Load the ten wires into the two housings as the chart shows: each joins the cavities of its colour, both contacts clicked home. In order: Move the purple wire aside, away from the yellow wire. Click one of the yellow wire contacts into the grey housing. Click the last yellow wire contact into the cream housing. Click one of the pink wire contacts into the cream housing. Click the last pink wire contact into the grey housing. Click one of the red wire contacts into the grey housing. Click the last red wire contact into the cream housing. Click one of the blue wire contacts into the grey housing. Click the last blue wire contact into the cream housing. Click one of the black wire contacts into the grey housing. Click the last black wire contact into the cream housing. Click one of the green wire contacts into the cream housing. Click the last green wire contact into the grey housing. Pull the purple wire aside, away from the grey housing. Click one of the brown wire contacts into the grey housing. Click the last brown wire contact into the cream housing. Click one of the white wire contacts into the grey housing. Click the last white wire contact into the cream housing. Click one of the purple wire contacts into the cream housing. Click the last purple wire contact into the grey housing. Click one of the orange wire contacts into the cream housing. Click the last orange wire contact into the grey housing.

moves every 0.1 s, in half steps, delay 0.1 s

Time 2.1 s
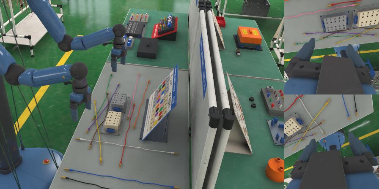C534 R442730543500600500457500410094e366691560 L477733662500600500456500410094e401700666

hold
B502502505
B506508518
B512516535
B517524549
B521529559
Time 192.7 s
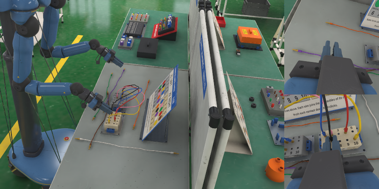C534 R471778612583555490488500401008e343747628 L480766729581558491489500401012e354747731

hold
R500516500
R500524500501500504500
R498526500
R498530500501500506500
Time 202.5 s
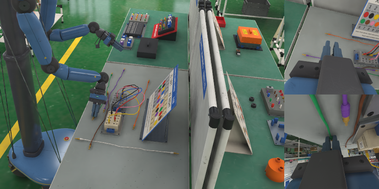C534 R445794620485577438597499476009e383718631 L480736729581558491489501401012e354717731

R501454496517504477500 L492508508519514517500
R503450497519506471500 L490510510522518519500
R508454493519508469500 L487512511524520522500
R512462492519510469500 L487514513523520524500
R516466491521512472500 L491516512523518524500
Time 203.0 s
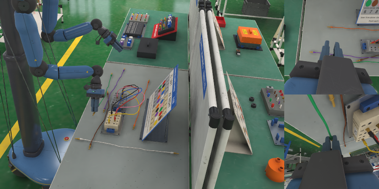C534 R446782619503588453593480469009e367720625 L477739732568573492471516406016e362719731

R519468490521510472500 L491518512524518522500
R519472488519510469500 L491518512526520522500
R517472487519512469500 L490516510523520524500
R517472487521512470500 L488518510523518524500
R515474487521510472500 L487520511524518522500
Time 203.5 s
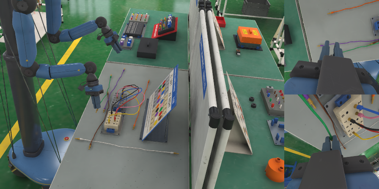C534 R451774616524592469581463454009e357720624 L474744735549587499450528418016e371720732

R513474487520512474500 L489522512524520522500
R513472487522516474500 L489524512524520522500
R511474486522518476500 L491524512524520522500
R509474486524518477500 L489526512526520522500
R507476485523518479500 L490528510526518522500
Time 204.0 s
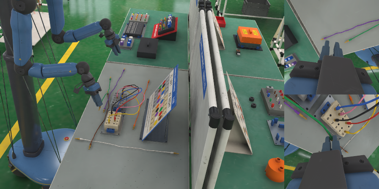C534 R455767612543589484563458435009e349719626 L471751738531594513430532437016e377720732

R507476485523518479500 L489530512524518522500
R507480485525518479500 L489532512524520522500
R509482486525520479500 L489532512524520522500
R511488488525520479500 L489534512524520522500
R515494489525518481500 L489536512524518522500
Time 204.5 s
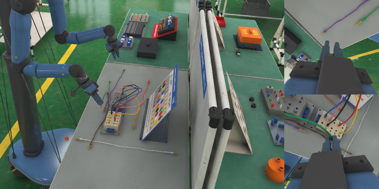C534 R457761608558581495541465416008e345718630 L468760741516594530413528459016e382720732

R521502490525520481500 L490536510524518522500
R526510492525520481500 L490536510524520522500
R534520493526520483500 L487538511524520522500
R544530495528520484500 L489540512524520522500
R550542497525518487500 L490540510524520522500
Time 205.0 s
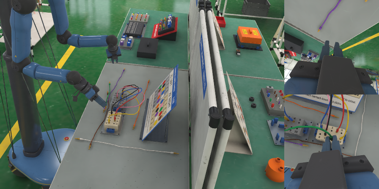C534 R465764606571570502519483403008e349719631 L465770745504587550403515481016e385720730

R552548497525516489500 L492538510522518521500
R543542499520514492500 L492532508518514518500
R531532499513510497500 L492524507515512514500
R514518501 L495512505
L498504502
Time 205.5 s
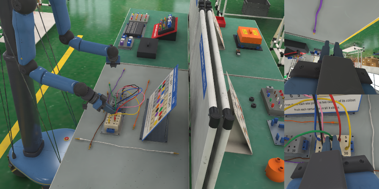C534 R477775605576564505506500400008e358720627 L463779747498577564400500496016e388719729

L498500500500500500500
hold
hold
hold
hold
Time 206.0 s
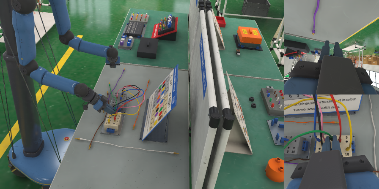C534 R476775606576564505506500400008e357720628 L463779747498576564400500497016e388719729

hold
hold
hold
hold
hold
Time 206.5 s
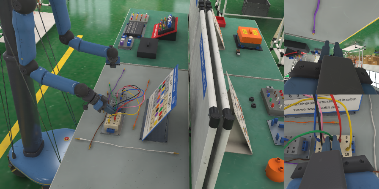C534 R476775606576564505506500400008e357720628 L463779747498577564400500497016e388719729

hold
R500502498
R500508498500500498500
R500518500
R500524500
R500516500
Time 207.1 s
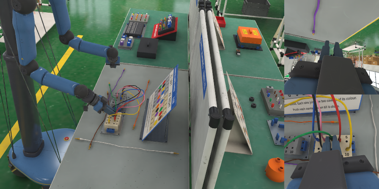C534 R476778605577564505506500400009e358720627 L463779747498577564400500497016e388719729

hold
L502500500
hold
hold
hold
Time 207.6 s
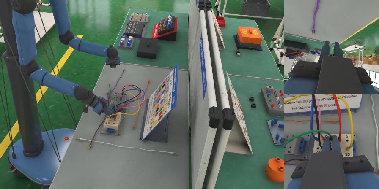C534 R476779605577564505506500400008e358720627 L463779747498577564400500497016e388719729

hold
R500510500500500502500
R500520500499500504500
R498526500
R498530500501500506500
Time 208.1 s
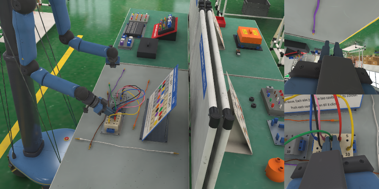C534 R476780605577564504506500400008e359720627 L463779747498577564400500497016e388719729

R498528500
hold
hold
hold
hold
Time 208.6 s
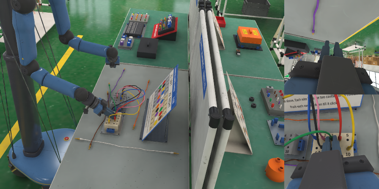C534 R476781605577563505506500400008e359720627 L463779747498577564400500497016e388719729

hold
R500514500501500504500 L501494469
R500506500502500502510 L497488440500498500500
R500504500500500502504 L496484417500494500500
L493482404500492500500
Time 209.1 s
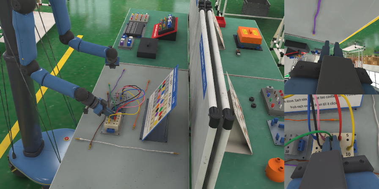C534 R476781605577563505506500400008e359720627 L462777739497576564400500496016e390719727

L491484395500494500500
R498498500 L489492395500492500500
R480484500 L489512401498490502500
R458464495 L492532416498488502500
R451448473502498502500 L494548452
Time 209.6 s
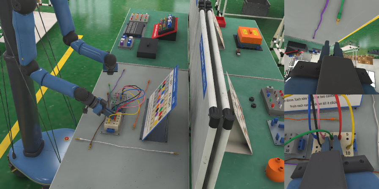C534 R473779605577564504506500400012e354719629 L460777711493576564401500488016e400716716

R457440445501498504500 L497552485500496500500
R474442424 L498534500
R489450413500502502503
R500462418
R502472435
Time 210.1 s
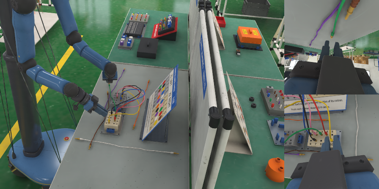C534 R465764588575566505506500400012e357720631 L459785708491576564401500485016e403714713

R502486464
hold
hold
L500500502
hold
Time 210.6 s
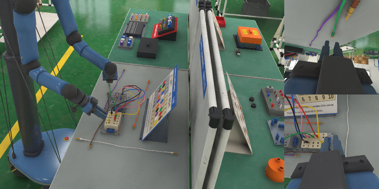C534 R466762581575566505506500400015e360720629 L459785708491576564401500485016e403714714

hold
hold
L500522508
L500542518
L499538514
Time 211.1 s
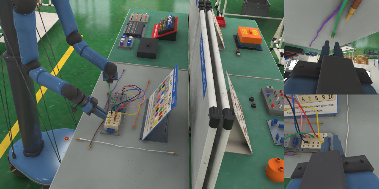C534 R466762581575566505506500400015e360720629 L459789709490576564401500485016e404714713

R500498500 L499526504
L500520500
L500514498
hold
L500506500498500500484
